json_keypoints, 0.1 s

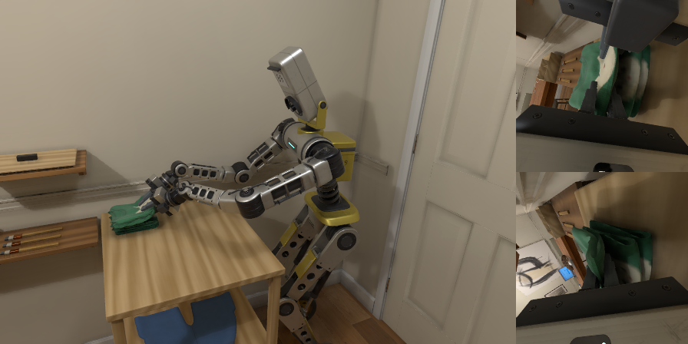R 706 -91 844, 75 29 -59, -58 -14 -80, 8. L 682 -23 850, 78 -36 -51, -59 -14 -79, 18. Base. Camera 523 1240 1488, -20 -91 -36, -98 21 2
{"right": {"points": [615.5, -125.5, 915.7, 713.7, -88.7, 855.7, 697.4, -92.7, 833.2]}, "left": {"points": [588.3, 20.5, 911.6, 670.3, -25.9, 834.9, 692.9, -20.4, 865.3]}, "base": [0.0, 0.0, 0.000]}

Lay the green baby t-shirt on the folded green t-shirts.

{"right": {"points": [615.6, -125.4, 915.9, 713.4, -88.7, 855.3, 697.7, -92.6, 833.6]}, "left": {"points": [584.8, 23.0, 914.3, 666.8, -23.4, 837.6, 689.4, -18.0, 868.0]}, "base": [0.0, 0.1, 0.000]}
